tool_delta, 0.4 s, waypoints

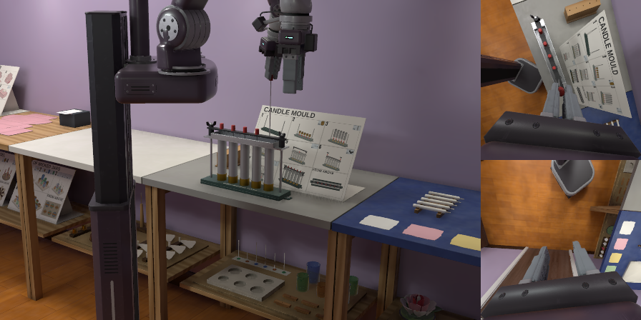R 118 180 1288, -1 100 0, 34 0 94, 47. L 104 234 1936, -11 96 25, 90 0 43, 12. Base. Camera 649, 0 26 97, 100 -1 0

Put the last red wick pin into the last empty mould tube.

R500500500 L463499630500500500488 B500500500
